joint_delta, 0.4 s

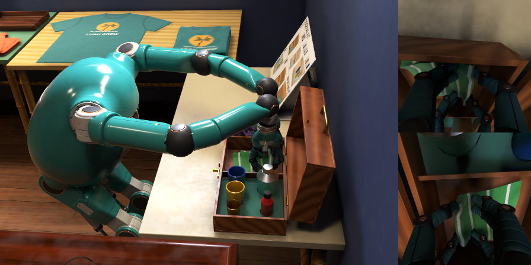R joints 119 52 -77 67 -87 94 41, 644 -181 836, 1 -6 -100, -100 -1 -1, 23, tips 0 -21 145, 12 20 146, -12 20 147. L joints 129 17 -85 34 -71 81 45, 644 -95 833, 2 -20 -98, 100 2 2, 25, tips 0 22 146, 12 -19 146, -12 -19 146. Torso joints 326. Base. Camera 640 -1384 1825, -14 81 -57, 99 13 -6

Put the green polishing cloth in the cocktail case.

R527505509494511532501498t500500500i500499500m500499500 L523502510481510530485502t500502500m500501500 B500500500
